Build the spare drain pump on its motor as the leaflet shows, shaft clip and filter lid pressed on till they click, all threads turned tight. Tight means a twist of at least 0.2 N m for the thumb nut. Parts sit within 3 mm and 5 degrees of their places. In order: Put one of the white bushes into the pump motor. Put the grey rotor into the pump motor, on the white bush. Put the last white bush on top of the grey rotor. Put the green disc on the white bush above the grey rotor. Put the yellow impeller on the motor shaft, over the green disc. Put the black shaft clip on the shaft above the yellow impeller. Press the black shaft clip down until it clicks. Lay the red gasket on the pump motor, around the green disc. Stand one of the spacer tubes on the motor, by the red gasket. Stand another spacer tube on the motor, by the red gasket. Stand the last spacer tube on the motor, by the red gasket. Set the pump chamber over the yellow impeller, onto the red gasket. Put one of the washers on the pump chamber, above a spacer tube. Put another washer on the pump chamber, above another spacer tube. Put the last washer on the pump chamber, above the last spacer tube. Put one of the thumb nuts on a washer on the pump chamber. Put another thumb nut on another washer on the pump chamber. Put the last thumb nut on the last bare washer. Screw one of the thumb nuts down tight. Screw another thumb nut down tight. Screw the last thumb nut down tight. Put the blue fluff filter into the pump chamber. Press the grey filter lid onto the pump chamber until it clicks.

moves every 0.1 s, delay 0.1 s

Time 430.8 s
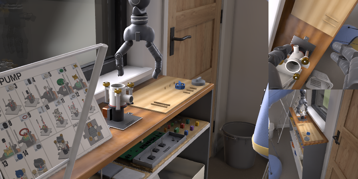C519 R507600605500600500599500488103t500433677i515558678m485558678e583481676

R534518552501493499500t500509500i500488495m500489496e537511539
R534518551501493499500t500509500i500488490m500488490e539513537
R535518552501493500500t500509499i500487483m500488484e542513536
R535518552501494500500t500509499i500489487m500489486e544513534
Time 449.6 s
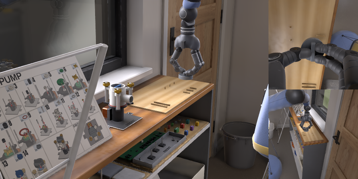C519 R554620667500600500587500450005t500485658i515512660m485513660e645502721

R460483451e451486481
R460483451499500501500e452487478
R460484452e452489476
R460483452499501501500e454490474
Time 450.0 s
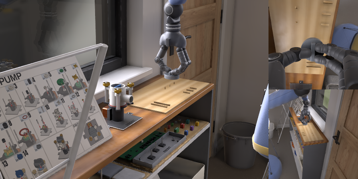C519 R537613646500600499586499450005t500485658i515512660m485513660e621494710

R460484451e456491473
R461484451e457492471
R460483451499500501500e457493469
R460484452e459494468
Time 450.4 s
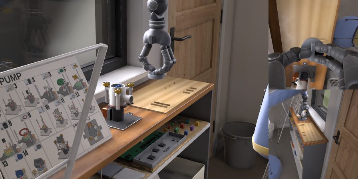C519 R520607625500600499586499449005t500485658i515512660m485513660e600489696

R460484452e460495465
R460484452499501501500e462496463
R463484454e466497464
R467486458e469498467
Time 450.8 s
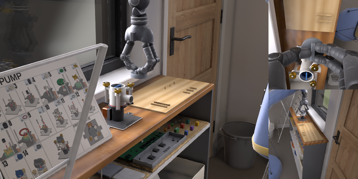C519 R503600605500600498585499448005t500485658i515512660m485513660e583485679

R472489465499500501500e475500472
R477493472e480501477
R481497476
R482500477
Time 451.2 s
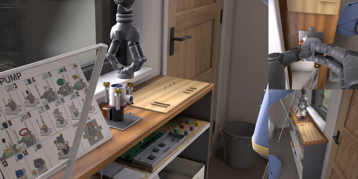C519 R492597591500600497585498448005t500485658i515512660m485513660e572484665

R486506481
R491510488
R496507494499500501500
hold
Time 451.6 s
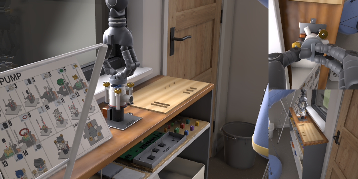C519 R486600584500600497585498448005t500485658i515512660m485513660e565486659

R501499499
hold
hold
R500501498500501500500
R501504499500502500500
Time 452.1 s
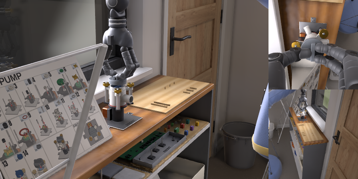C519 R486600584499600496585498448005t500485658i515512660m485513660e565487660

R501504499500502500500
R501503499
R500503498
R500504498
